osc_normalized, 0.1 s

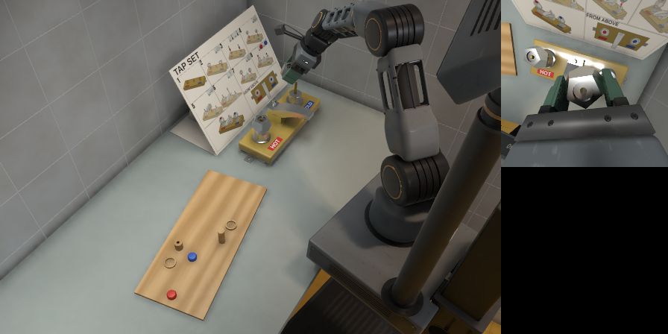R 573 -184 1041, 39 30 -87, 59 -81 -1, 54. Base. Camera -149 724 1938, 46 -47 -76, -71 -70 0

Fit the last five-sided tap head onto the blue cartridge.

[0.025, -0.094, -0.083, 0.000, 0.000, -0.053, 0.05, 0.000, 0.000, 0.000]
